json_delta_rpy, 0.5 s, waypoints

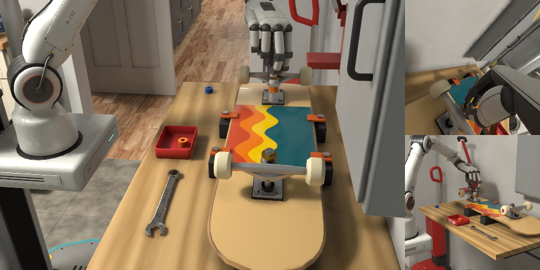R 644 194 142, 1 -26 -96, 41 -88 25, 12, tips 21 49 177, 33 81 178, 9 83 178, -14 57 94, -30 55 84. Base. Camera 647 -903 573, -16 85 -50, 99 16 -4

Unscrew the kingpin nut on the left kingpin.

{"arm": {"position": {"x": -1.3, "y": -2.8, "z": 0.0}, "rotation": {"roll": 3.7, "pitch": 8.0, "yaw": 43.6}, "grip": 0.00, "thumb": {"thumb_x": 3.1, "thumb_y": 32.4, "thumb_z": -13.1}, "index": {"index_x": -2.2, "index_y": -13.9, "index_z": -6.0}, "middle": {"middle_x": -0.9, "middle_y": -14.8, "middle_z": -8.1}, "ring": {"ring_x": 0.1, "ring_y": 0.0, "ring_z": -7.2}, "little": {"little_x": 1.1, "little_y": 1.6, "little_z": -6.8}}}
